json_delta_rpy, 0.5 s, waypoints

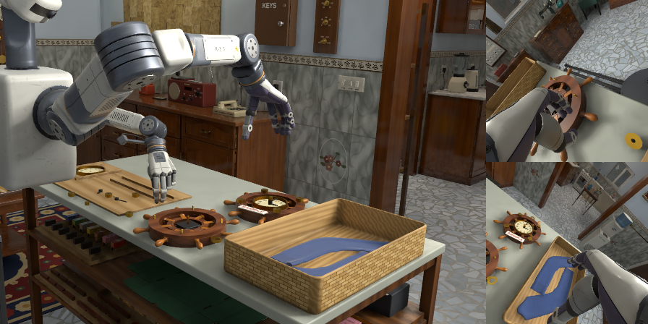R 435 -449 354, 0 0 -100, 100 0 0, 96, tips 15 -12 123, 21 106 124, 4 106 125, -13 107 122, -28 104 102. L 434 -18 80, 1 -3 -100, 39 92 -3, 29, tips 15 -26 123, 23 -71 125, 6 -70 125, -10 -40 65, -21 -39 59. Base. Camera -483 -1298 599, 69 68 -25, 71 -70 3

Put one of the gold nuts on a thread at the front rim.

{"right": {"position": {"x": 0.1, "y": 0.2, "z": 0.0}}, "left": {"position": {"x": -43.1, "y": 79.7, "z": -8.0}, "rotation": {"roll": 1.8, "pitch": 0.2, "yaw": -42.5}, "grip": 0.37, "thumb": {"thumb_x": 0.0, "thumb_y": 4.7, "thumb_z": 0.9}, "index": {"index_x": 0.0, "index_y": -1.7, "index_z": -0.1}, "middle": {"middle_x": 0.0, "middle_y": -2.0, "middle_z": 0.9}, "ring": {"ring_x": 0.0, "ring_y": 0.0, "ring_z": 0.7}, "little": {"little_x": 0.0, "little_y": -0.3, "little_z": 0.7}}}
